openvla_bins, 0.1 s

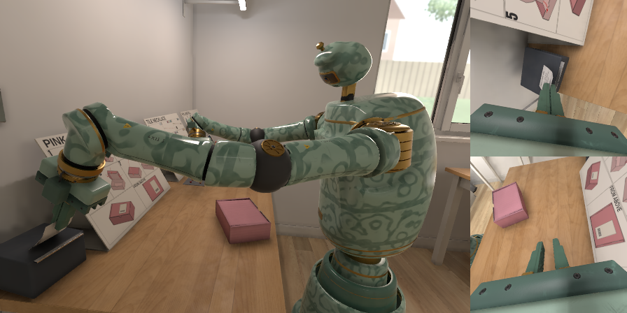R -148 37 926, 5 85 -52, -99 -2 -12, 18. L -333 124 471, -50 80 33, 83 55 -8, 0. Base. Camera 377, 5 -97 -24

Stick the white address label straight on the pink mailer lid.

128 128 128 128 128 128 42 126 116 126 128 128 128 0 128 128 128
